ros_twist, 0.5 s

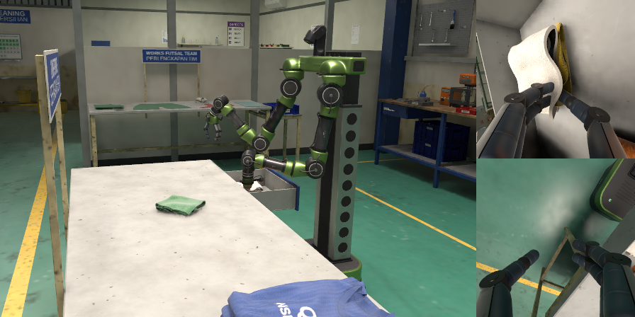R 484 -488 903, 1 0 -100, -53 85 0, 50, tips 0 -34 145, 12 33 146, -12 33 147. L 409 -44 685, -22 -69 -69, 22 66 -72, 2, tips 0 10 146, 12 -9 147, -12 -9 147. Base. Camera 1231 2202 1441, -31 -92 -23, -95 32 1

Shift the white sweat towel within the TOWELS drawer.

right_twist: {linear: {x: 0.000, y: 0.000, z: 0.000}, angular: {x: 0.00, y: 0.00, z: 0.00}}
right_gripper: {position: 0.050}
right_thumb: {thumb_x: 0.000, thumb_y: 0.000, thumb_z: 0.000}
right_index: {index_x: 0.000, index_y: 0.000, index_z: 0.000}
right_middle: {middle_x: 0.000, middle_y: 0.000, middle_z: 0.000}
left_twist: {linear: {x: -0.003, y: 0.001, z: -0.003}, angular: {x: 0.00, y: 0.00, z: 0.00}}
left_gripper: {position: 0.000}
left_thumb: {thumb_x: 0.000, thumb_y: 0.007, thumb_z: 0.004}
left_index: {index_x: 0.000, index_y: -0.008, index_z: 0.003}
left_middle: {middle_x: 0.000, middle_y: -0.006, middle_z: 0.004}
cmd_vel: {linear: {x: 0.000, y: 0.000}, angular: {z: 0.000}}
